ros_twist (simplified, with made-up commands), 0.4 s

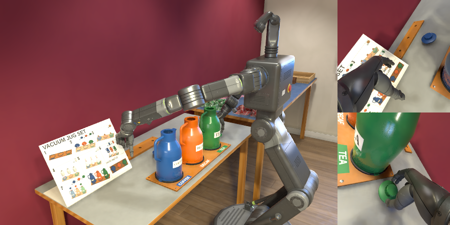R 344 -125 50, 0 0 -100, 71 71 0, 57, tips 15 11 124, 24 83 125, 6 83 125, -10 40 66, -21 39 59. L 485 572 164, 0 0 -100, -86 51 0, 92, tips 15 6 125, 23 -101 125, 6 -100 125, -10 -41 66, -21 -39 59. Base. Camera -452 1506 811, 56 -76 -33, -81 -58 -2

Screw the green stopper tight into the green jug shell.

right_twist: {linear: {x: -0.001, y: 0.001, z: -0.002}, angular: {x: 0.00, y: 0.00, z: 0.00}}
right_gripper: {position: 0.046}
right_thumb: {thumb_x: 0.000, thumb_y: 0.020, thumb_z: 0.001}
right_index: {index_x: 0.000, index_y: -0.022, index_z: 0.000}
right_middle: {middle_x: 0.000, middle_y: -0.021, middle_z: 0.000}
right_ring: {ring_x: 0.000, ring_y: 0.000, ring_z: 0.000}
right_little: {little_x: 0.000, little_y: 0.000, little_z: 0.000}
left_twist: {linear: {x: 0.000, y: 0.000, z: 0.000}, angular: {x: 0.00, y: 0.00, z: 0.00}}
left_gripper: {position: 0.092}
left_thumb: {thumb_x: 0.000, thumb_y: 0.000, thumb_z: 0.000}
left_index: {index_x: 0.000, index_y: 0.000, index_z: 0.000}
left_middle: {middle_x: 0.000, middle_y: 0.000, middle_z: 0.000}
left_ring: {ring_x: 0.000, ring_y: 0.000, ring_z: 0.000}
left_little: {little_x: 0.000, little_y: 0.000, little_z: 0.000}
cmd_vel: {linear: {x: 0.000, y: 0.000}, angular: {z: 0.000}}
